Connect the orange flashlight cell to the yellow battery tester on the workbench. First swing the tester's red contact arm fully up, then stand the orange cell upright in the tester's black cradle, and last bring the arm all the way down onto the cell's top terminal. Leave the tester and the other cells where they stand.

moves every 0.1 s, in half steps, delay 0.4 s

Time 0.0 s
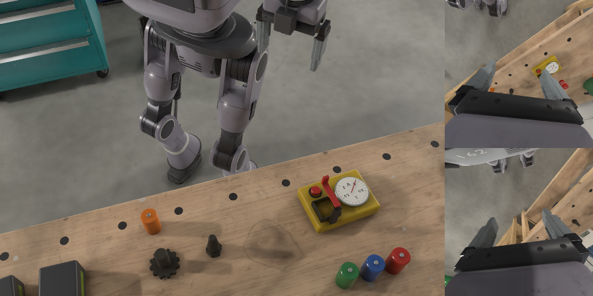C554 R444614444499600500587500450094e387572487 L525637402500600500586500450094e579588449

hold
R501500494 L501506494498496502500
R504500482 L505518485493492503500
R507500475 L512532474487486503500
R507500475 L516544464481478502460
R507500475 L517548459479476504460
R507500475 L518552455476474505460
R506500481 L520552453476474505500
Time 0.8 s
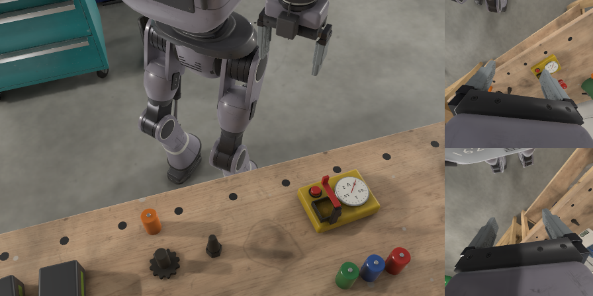C554 R444614441500600500587500450094e388572486 L525639400499600496589499454094e580589449

L522552454474474505500
L520552455474474505460
L519552457476472505460
L519550457478474506460
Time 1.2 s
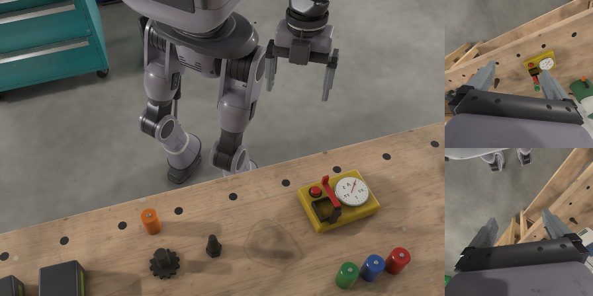C554 R446614436499600500587501450094e392574483 L529651390498598480596496472089e582592451

L519548457479476504460
L516540464481478504500
L511530476485484503469
L507516487492492500500
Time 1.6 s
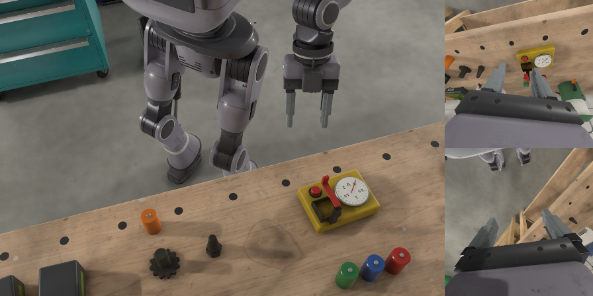C554 R446614435499600500587500450094e392574482 L533661381500593464600497491054e583593451

hold
hold
hold
hold
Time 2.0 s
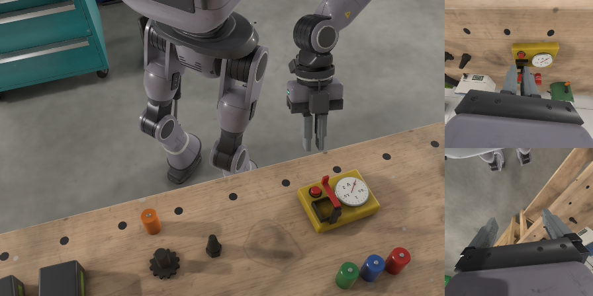C554 R446614435499600500587500450094e392574482 L537670373504587451600500508014e583595447

hold
L504514489
L509532475
L511544468
L512548464
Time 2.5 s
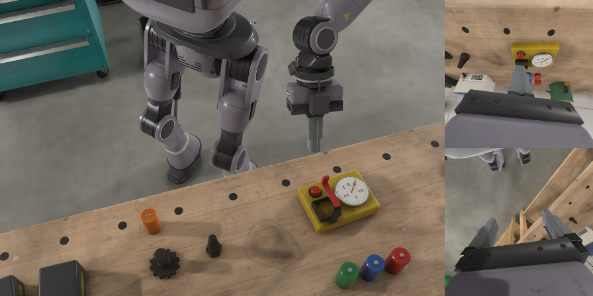C554 R446614435499600500587500450094e392574482 L537671373504587450600500508000e583596446

L512544462
L512534464
L509508469
L507484477
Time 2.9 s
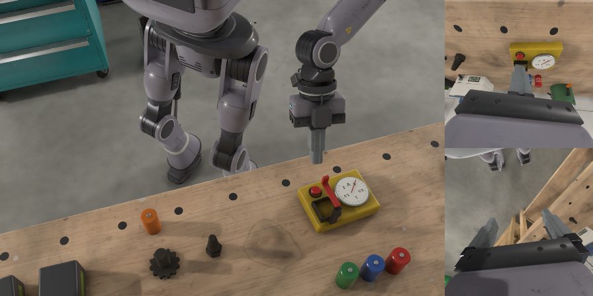C554 R446614435499600500587500450094e392574482 L538677368504587451600500508000e583600442

L505468487
L504458491498500500500
L505456487e496482507
L506458483
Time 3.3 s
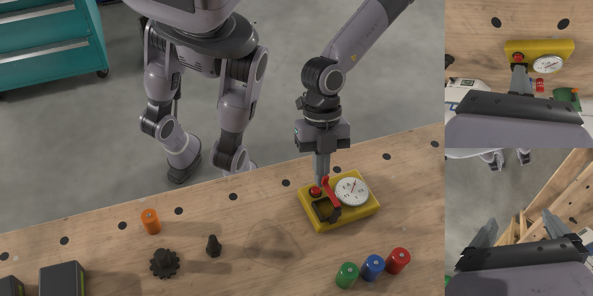C554 R446614435499600500587500450094e392574482 L541683360504587451600500508000e584607436

L509462475
L510468471
L511476466
L514484464
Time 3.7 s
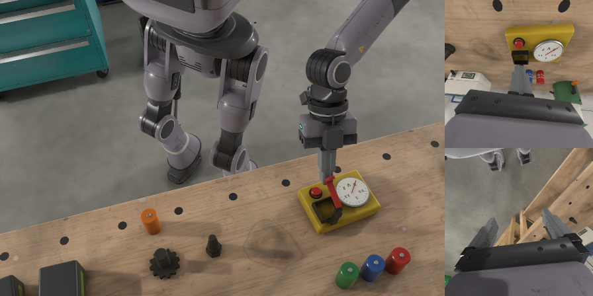C554 R446614435499600500587500450094e392574482 L542675357504587450600500508000e583604437

L511494468
L509498475
L505500487
hold
